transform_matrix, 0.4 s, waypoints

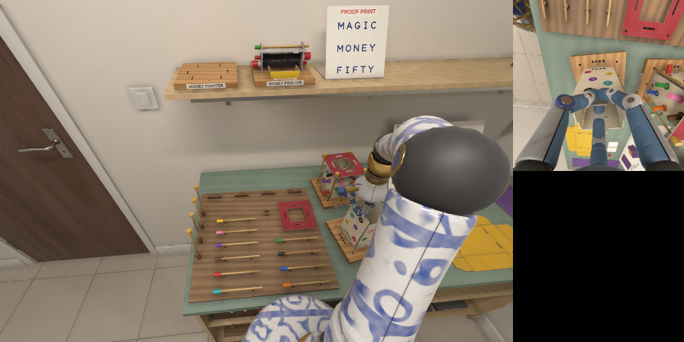R 442 -195 987, 0 -2 -100, 93 -36 1, 0, tips 0 -6 146, 7 3 146, -9 6 146. Base. Head -2 43. Camera 23 149 1564, 73 -2 -68, -3 -100 0
matrix: 0.361 0.933 -0.002 0.442 0.932 -0.361 -0.024 -0.195 -0.023 0.007 -1.000 0.987; gripper: 0.000; thumb: 0.000 -0.006 0.146; index: 0.007 0.003 0.146; middle: -0.009 0.006 0.146
base: 0.000 0.000 0.000
head: -0.028 0.752

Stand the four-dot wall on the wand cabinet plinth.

matrix: 0.361 0.933 -0.002 0.442 0.932 -0.361 -0.024 -0.195 -0.023 0.007 -1.000 0.984; thumb: 0.000 0.005 0.140; index: -0.007 -0.004 0.137; middle: 0.004 -0.002 0.139
